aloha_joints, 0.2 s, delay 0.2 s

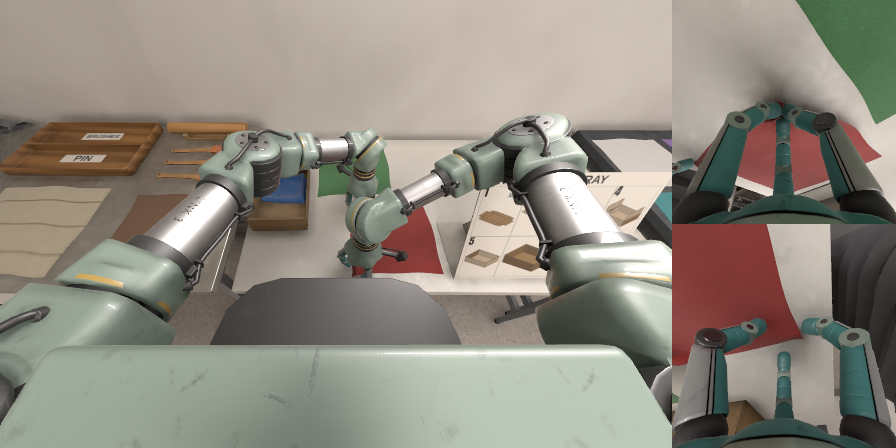R joints 85 20 -119 124 91 -81 -2, 339 -69 828, 1 -1 -100, -70 71 -1, 47, tips 0 -31 147, 27 16 146, -27 16 146. L joints 79 -7 -105 54 -115 86 22, 545 -80 828, -1 -1 -100, 97 -26 -1, 3, tips 0 6 148, 9 -7 147, -10 -7 145. Torso joints 400. Base. Head 0 57. Camera 97 -1 1421, 54 0 -84, 0 -100 0
[1.383, -0.120, -1.831, 0.937, -2.005, 1.497, 0.383, 0.02, 0.000, 0.006, 0.148, 0.009, -0.007, 0.147, -0.010, -0.007, 0.145, 1.486, 0.342, -2.071, 2.158, 1.588, -1.420, -0.032, 0.33, 0.000, -0.031, 0.147, 0.027, 0.016, 0.146, -0.027, 0.016, 0.146, 0.400, 0.000, 0.000, 0.000, -0.001, 0.994]

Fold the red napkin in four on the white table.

[1.383, -0.120, -1.831, 0.937, -2.005, 1.497, 0.383, 0.01, 0.000, -0.011, 0.138, -0.010, 0.006, 0.135, 0.003, 0.001, 0.137, 1.460, 0.341, -2.077, 2.145, 1.560, -1.415, -0.033, 0.33, 0.000, -0.031, 0.147, 0.028, 0.016, 0.146, -0.028, 0.016, 0.147, 0.400, 0.000, 0.000, 0.000, -0.002, 0.994]
